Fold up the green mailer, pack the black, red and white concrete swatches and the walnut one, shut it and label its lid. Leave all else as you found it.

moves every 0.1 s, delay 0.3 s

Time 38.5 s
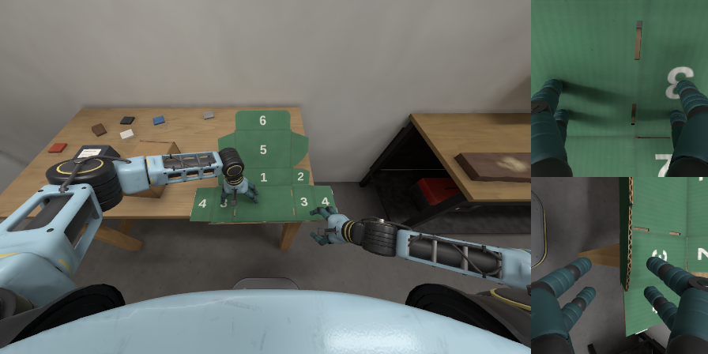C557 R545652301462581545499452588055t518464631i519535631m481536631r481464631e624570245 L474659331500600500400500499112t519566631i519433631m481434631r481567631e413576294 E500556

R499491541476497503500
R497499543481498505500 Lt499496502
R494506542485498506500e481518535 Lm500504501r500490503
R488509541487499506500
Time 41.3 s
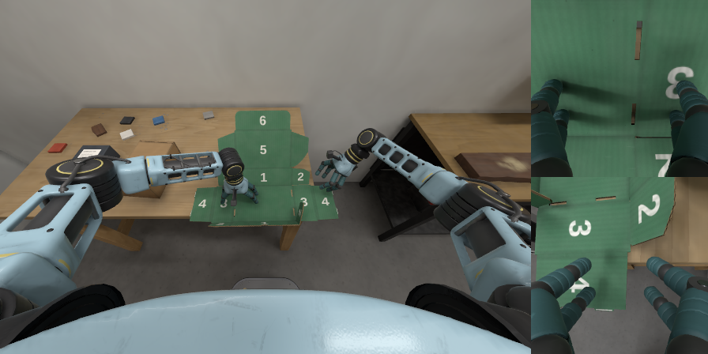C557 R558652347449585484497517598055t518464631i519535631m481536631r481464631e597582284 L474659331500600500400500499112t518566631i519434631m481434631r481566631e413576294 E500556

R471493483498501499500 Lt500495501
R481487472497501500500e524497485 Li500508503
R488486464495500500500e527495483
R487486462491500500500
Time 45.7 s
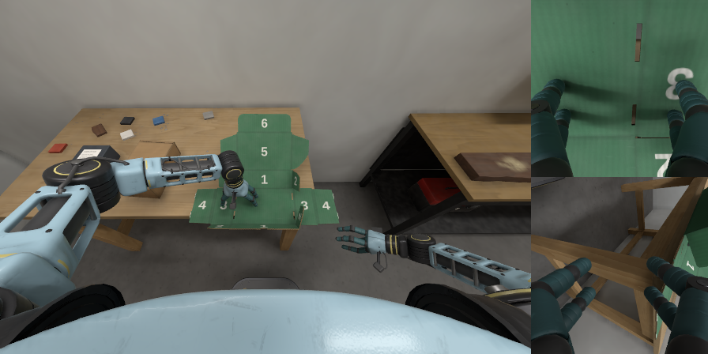C557 R572673293422556528448417519056t518464631i519536631m481536631r481464631e621580234 L474659328500600501400500502112t519565631i519436632m481435632r481564632e411576294 E500556

L498514498i500501500m500499499
Lt500501500i500500499r500501500
Li500499500
R499500502 Lm500498499
R499500503
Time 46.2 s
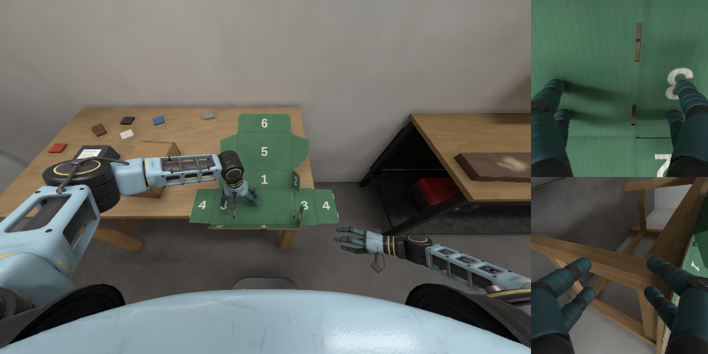C557 R572674293422556528447417519056t518464631i519536631m481536631r481464631e620581234 L474659328500600501400500502112t519566631i519435631m481435631r481565631e412576294 E500556

hold
Li500498500
Lt501500499m500497499r500501499
hold
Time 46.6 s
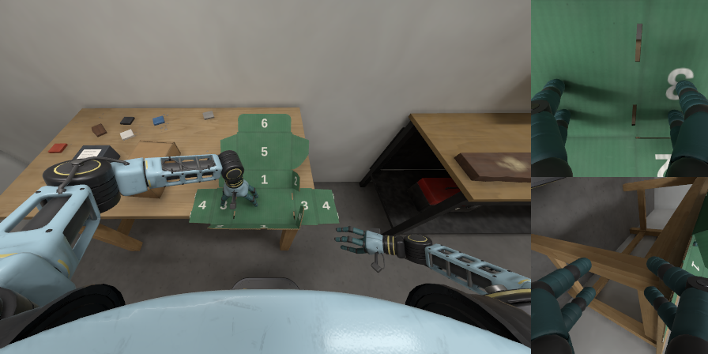C557 R572674294422556528447417519056t518464631i519536631m481536631r481464631e620581234 L474659328500600500400500502112t518566631i519435632m481435631r481565632e412576294 E500556

Li500498499r500502499
R499501502 Li500498499
R497501511
R494500522e493514502 Li500497499
R491495527e492514502 Lr500503500
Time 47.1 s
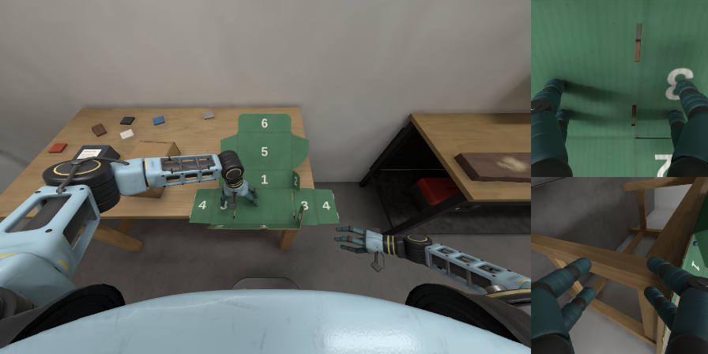C557 R573674294422556528447417519056t518464631i519536631m481536631r481464631e620581234 L474659328500600500400500502112t519566631i519435632m481434631r481565631e412576294 E500556

R491489526500501499500e496508502 Lm500497500
R492482517 Lt500501501
R491474510
R488466504499499498500 Li500496498m500498499r500503499
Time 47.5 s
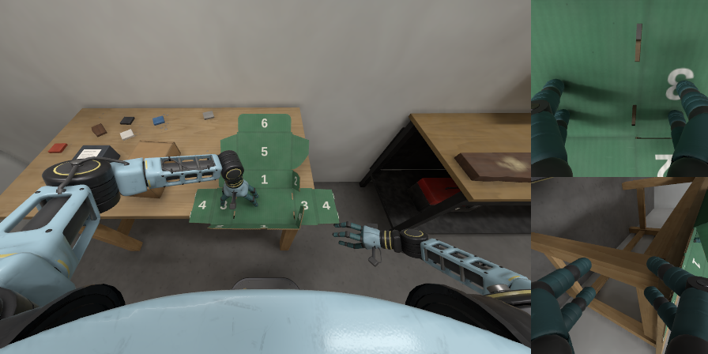C557 R570673301422556528447417519056t518464631i519536631m481536631r481464631e618585235 L474659328500600501400500502112t519566630i519435632m481434631r481565632e412576294 E500556

R482459502498497495500
R476454502497489491500
R471452504496480486500 Li500495498
R468453509497472482500
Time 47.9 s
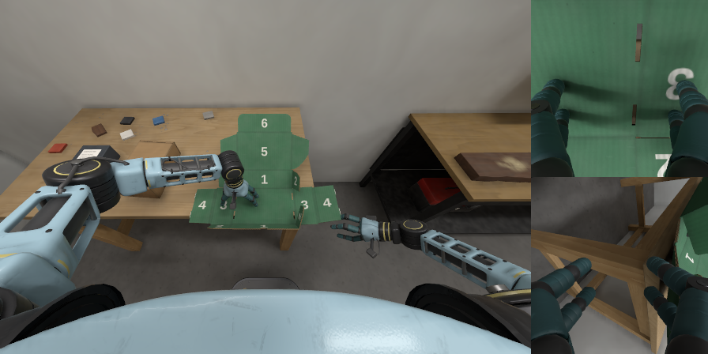C557 R567663303424558527445419520056t518464631i519536631m481536631r481464631e622577236 L474659328500600501400500502112t518567631i519435631m481434631r481565632e411576294 E500556

R466457514497468479500 L497513499499499500500r500503498
R463468519498473480500 Lt501499499m500498499
R459479522499481484500 Lr500504498
R457493520500490490500
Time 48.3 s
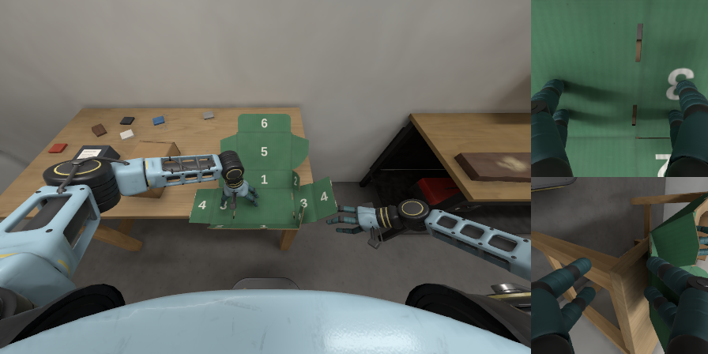C557 R557647304430571506429430505056t518464631i519536631m481536631r481464631e624570242 L474659328500600501400500502112t518567631i519435631m481433631r481565632e412576294 E500556

R457503516 Li500495499m500499499
R460510512500500498500
R462513510m500502500 Lt500500501
R472511507m500503501
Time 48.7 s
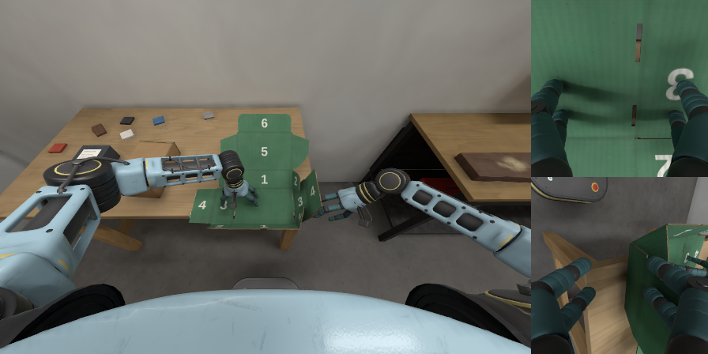C557 R546643310441580494420441493056t518464631i519536631m481535631r481464631e618582252 L474659328500600500400500502112t519566630i519434631m481433631r481565631e412576294 E500556

hold
R506497502501501497500 Lm500500501r500505499
R526487501501501495500
R542478501501501493500 Lt500499500
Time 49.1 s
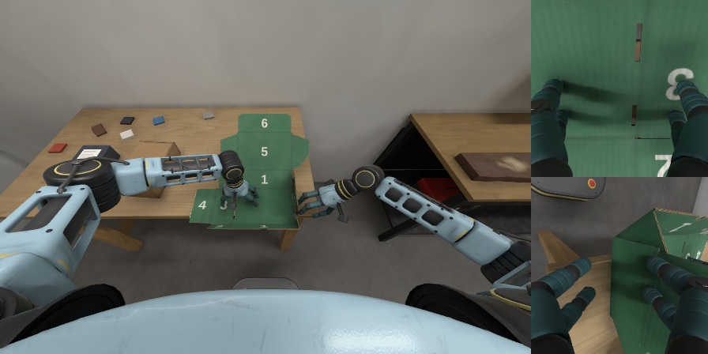C557 R536646312441581494419441494056t518464631i519536631m481536631r481464631e612589256 L474659328500600500400500502112t519566631i519434632m481433630r481565631e412576294 E500556

R548474500500501492500 Li500495497
R549471499500502488500 Lr500504498
R547469499500503484500
R544465499500505478500m500500499 Lt500499501m500501500
